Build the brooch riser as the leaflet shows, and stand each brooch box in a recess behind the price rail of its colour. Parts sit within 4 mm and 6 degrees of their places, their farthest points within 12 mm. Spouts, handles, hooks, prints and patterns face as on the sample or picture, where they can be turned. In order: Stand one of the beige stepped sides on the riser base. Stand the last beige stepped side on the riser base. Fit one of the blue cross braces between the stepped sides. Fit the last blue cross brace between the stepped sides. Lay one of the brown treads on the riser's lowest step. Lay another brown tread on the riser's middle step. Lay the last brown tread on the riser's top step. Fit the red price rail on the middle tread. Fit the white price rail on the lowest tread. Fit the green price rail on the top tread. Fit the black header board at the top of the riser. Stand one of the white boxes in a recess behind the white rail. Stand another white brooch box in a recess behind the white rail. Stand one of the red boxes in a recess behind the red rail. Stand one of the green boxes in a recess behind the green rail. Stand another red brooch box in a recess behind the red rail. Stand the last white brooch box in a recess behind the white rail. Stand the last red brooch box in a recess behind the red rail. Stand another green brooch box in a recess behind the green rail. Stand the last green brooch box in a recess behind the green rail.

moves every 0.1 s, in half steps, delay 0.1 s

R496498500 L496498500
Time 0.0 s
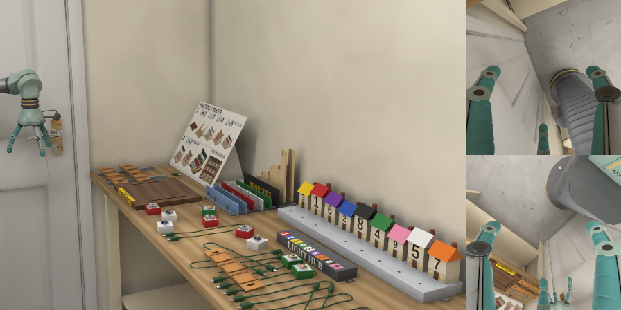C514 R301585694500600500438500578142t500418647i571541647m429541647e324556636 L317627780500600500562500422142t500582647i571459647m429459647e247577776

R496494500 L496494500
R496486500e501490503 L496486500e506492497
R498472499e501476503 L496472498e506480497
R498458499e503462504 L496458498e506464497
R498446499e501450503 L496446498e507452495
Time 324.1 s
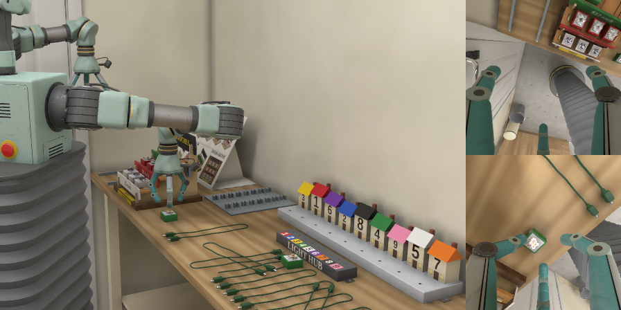C514 R446649704500600498419499441063t500461647i534520646m466519647e490577652 L368581782500600500597500476142t500582647i571459647m429459647e315532736

R500492487498548499500
R502492488498548499500
R501492489500548500500
R502494488500550500500
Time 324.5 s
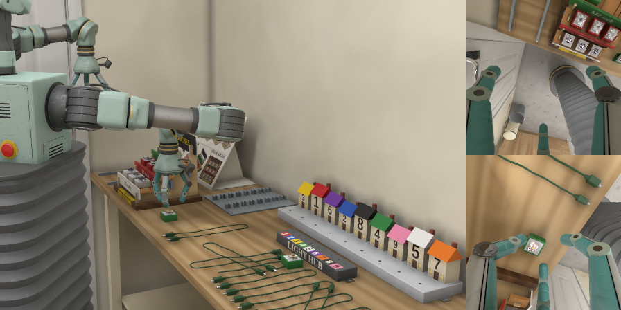C514 R446648702500600497406499466063t500461647i534520646m466519647e490578650 L368581782500600500597500476142t500582647i571459647m429459647e315532736

R500492487500550500500
R500492487500550500500
R500492487500548500500
R500494487500548500500
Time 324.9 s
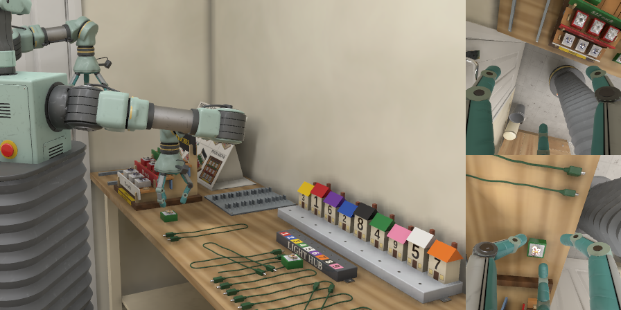C514 R447648700499600498400499495063t500461647i534520646m466519647e491579647 L368581782500600500597500476142t500582647i571459647m429459647e315532736

R502494488500548500500
R500494487497550501500
R501492489500550500500
R500492487500550500500
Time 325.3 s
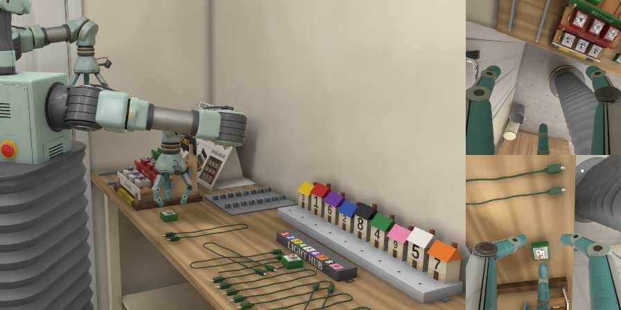C514 R447647698498600498403498523063t500461647i534520646m466519647e491579644 L368581782500600500597500476142t500582647i571459647m429459647e315532736

R500494487500546500500
R499494488500542500500e502496492
R500494491499536502500
R499494493500526500500
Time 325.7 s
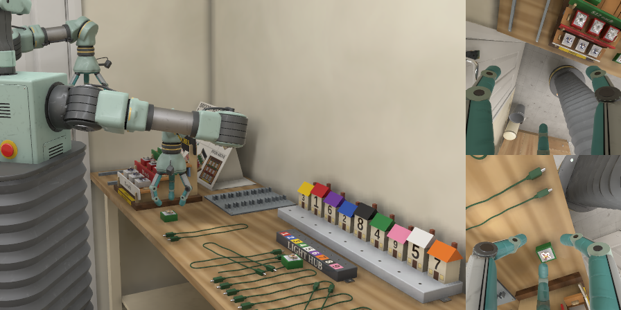C514 R448646696497600498412498547063t500461647i534520646m466519647e492580642 L368581782500600500597500476142t500582647i571459647m429459647e315532736

R498496495500516500500
hold
hold
hold
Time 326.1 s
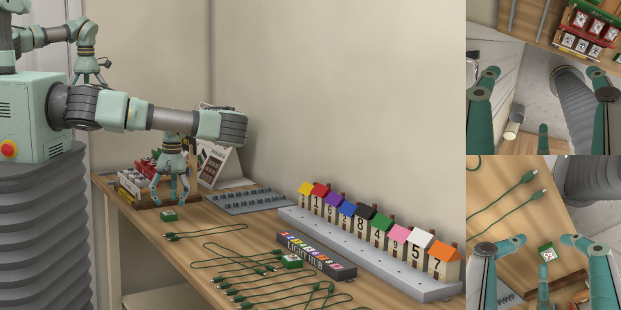C514 R448646696497600498417498556063t500461647i534520646m466519647e492579641 L368582782500600500597500476142t500582647i571459647m429459647e314532736

B501501500
B507506500
R498496499 B517515500
B526523500
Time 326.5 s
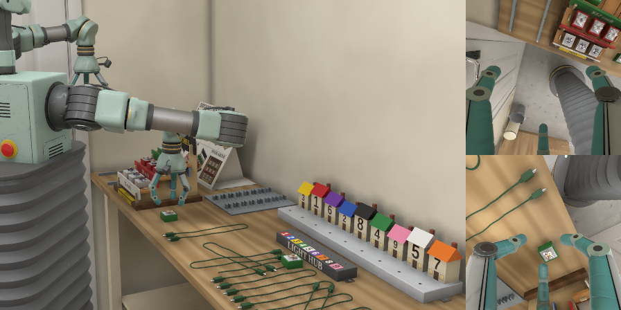C514 R447646697496600499417498556063t500461647i534520646m466519647e491579642 L368581783500600500597501476142t500582647i571459647m429459647e314532737

R493498510498500499500 B526523500
B518516500
hold
hold
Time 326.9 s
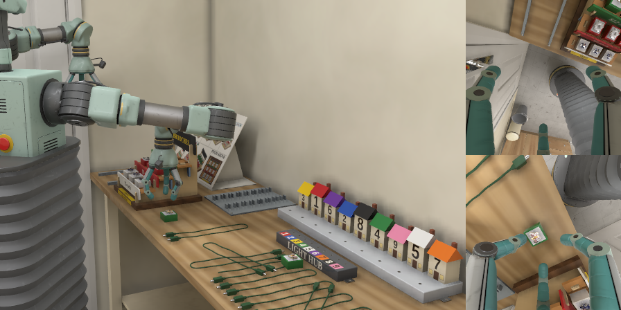C514 R440646711497600497417499555063t500461647i534520646m466519647e485579654 L359584798500600498597499476142t500582647i571459647m429459647e308533749

hold
hold
hold
hold
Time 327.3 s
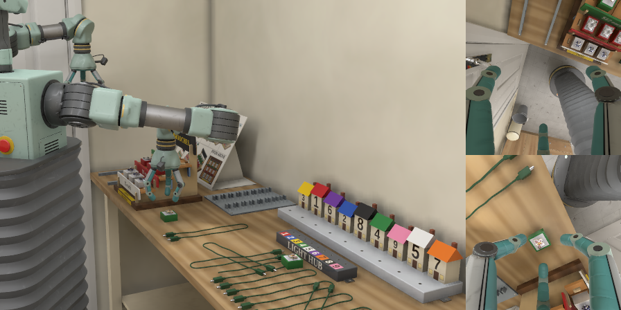C514 R443646706496600499417498556063t500461647i534520646m466519647e486579652 L363580792499600501597501476142t500582647i571459647m429459647e308531748

hold
hold
hold
hold
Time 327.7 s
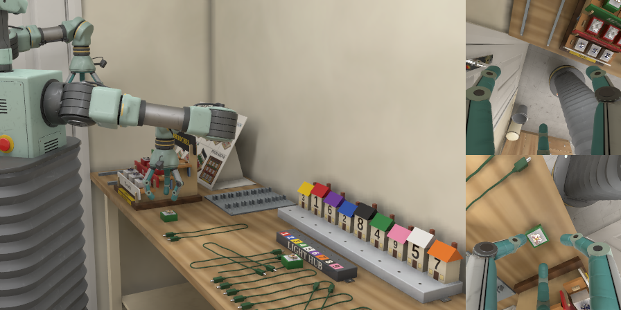C514 R441646709497600498417498555063t500461647i534520646m466519647e485579653 L361582796500600499597500476142t500582647i571459647m429459647e308532749

hold
hold
hold
R497504501500502500500
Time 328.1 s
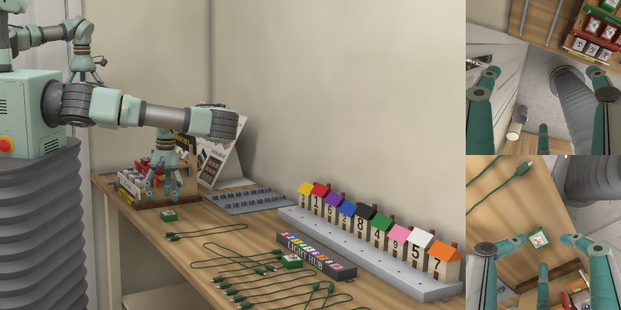C514 R442646708497600498417498556063t500461647i534520646m466519647e485579653 L362581794500600500597500476142t500582647i571459647m429459647e308532748

R496510498 L495498497
R498520495500504500500 L497496494
R497526496501506498500
R499528497
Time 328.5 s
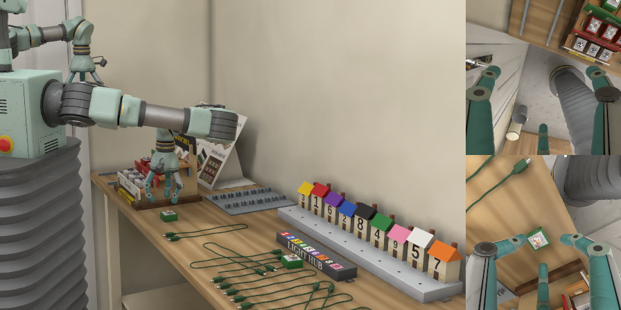C514 R442648708497600498418498557063t500461647i534520646m466519647e485580653 L361581794500600500597500476142t500582647i571459647m429459647e308532748

R498524499
R497516501
R496510500
hold
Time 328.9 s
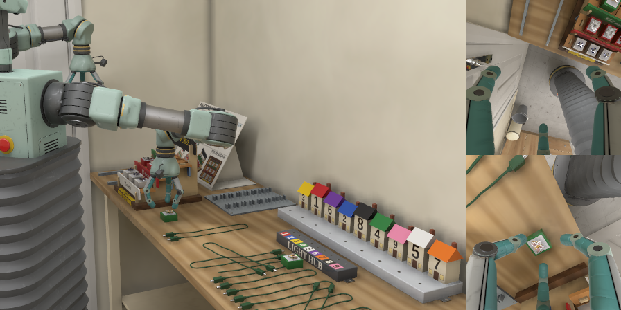C514 R442653708497600499419498558063t500461647i534520646m466519647e485582653 L362581794500600500597500476142t500582647i571459647m429459647e308532748

hold
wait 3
R498500499
R496504500
R496512500
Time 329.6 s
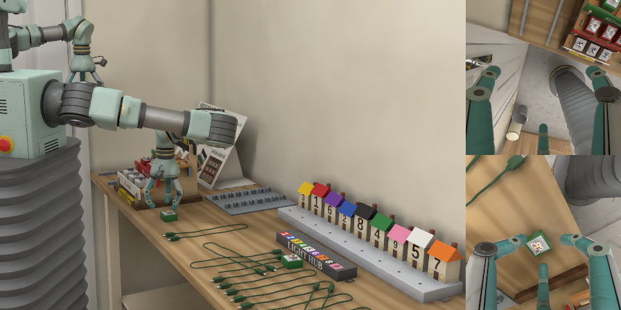C514 R442653708497600499419498558063t500461647i534520646m466519647e485582653 L362581794500600500597500476142t500582647i571459647m429459647e308532748

R495518502
R496526503
R497528501499500502500
R498528499
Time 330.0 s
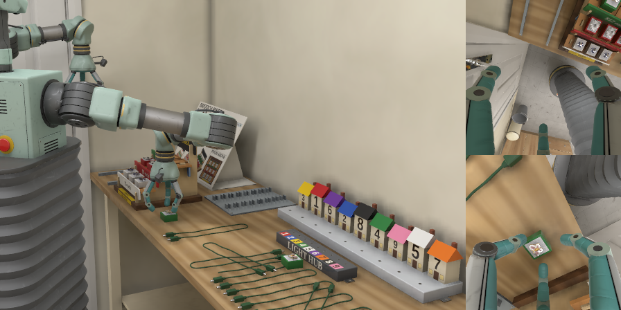C514 R441656708497600499419498558063t500461647i534520646m466519647e484584654 L362581794500600500597500476142t500582647i571459647m429459647e308532748

R496524498
R496518498
R496510498
R498504499
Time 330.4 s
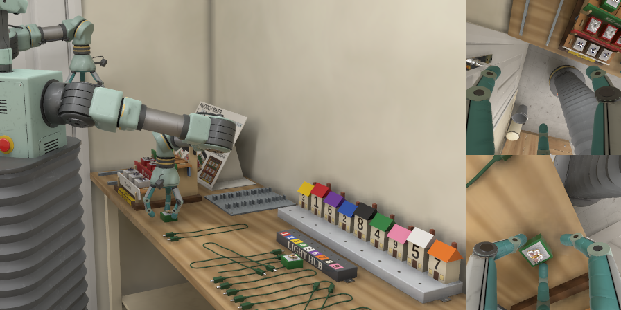C514 R441661708496600498419498558063t500461647i534520646m466519647e484586654 L362581794500600500597500476142t500582647i571459647m429459647e308532748

hold
hold
hold
Rt500504500i497498500m504498500
Rt500512500i490494500m510494500
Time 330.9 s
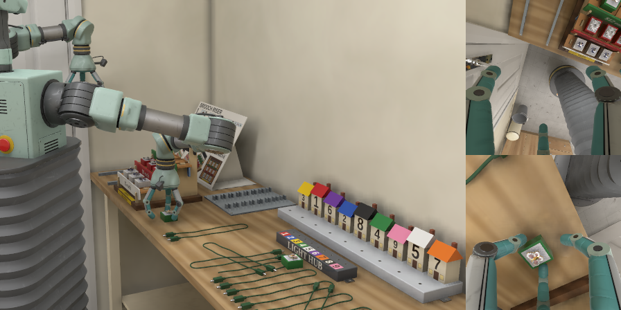C514 R441662709496600498419498558063t500461647i534520646m466519647e484586654 L362581794500600500597500476142t500582647i571459647m429459647e308532748

Rt500503499i496497499m505498499
Rt500502500i499499500m503499500
Ri496498500m500499499
Rt500506499i496497499m504497499
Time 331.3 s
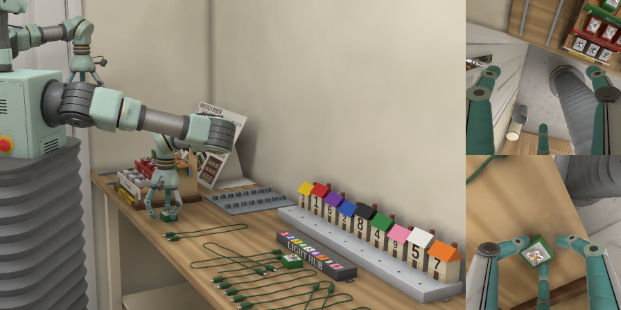C514 R441662709496600498419498558051t500466646i529517646m471517647e484586654 L362581794500600500597500476142t500582647i571459647m429459647e308532748

Rt500509498i491495498m509494497
hold
R496496498m509493497
R496490500m507491497
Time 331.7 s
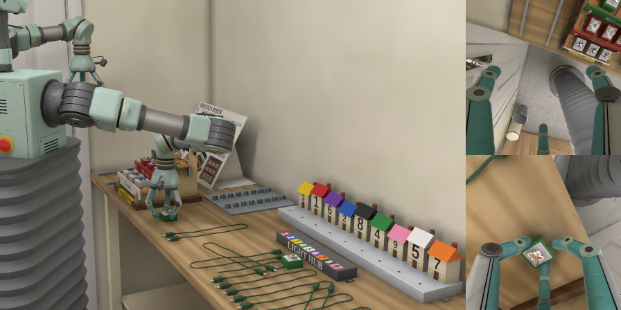C514 R441662709496600498419498558042t500469646i521512645m474518646e484586654 L362581794500600500597500476142t500582647i571459647m429459647e308532748

R496480503
R494462512t500507498
R490442524
R483420545
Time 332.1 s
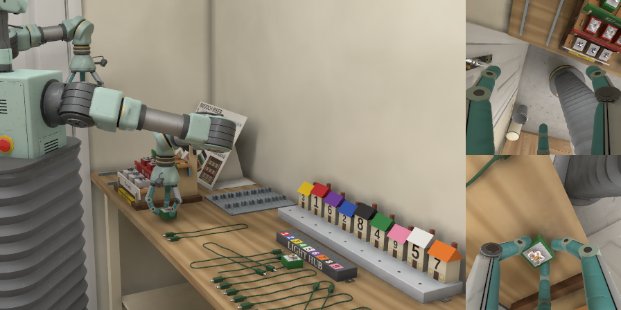C514 R441659710496600498419498558041t500469646i520512644m474518646e484586654 L362581794500600500597500476142t500582647i571459647m429459647e308532748

R477404565501498498500
R474394581m506490497
R472392589
R473394594500498500500
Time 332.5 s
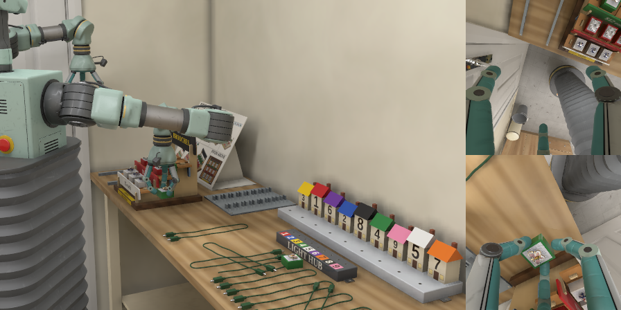C514 R438644721497600499418498558041t500469646i520512644m474518646e482582663 L362581794500600500597500476142t500582647i571459647m429459647e308532748

R478400599e466448600
R487412608500498500500
R494424616
R502438625501498498500m505490497
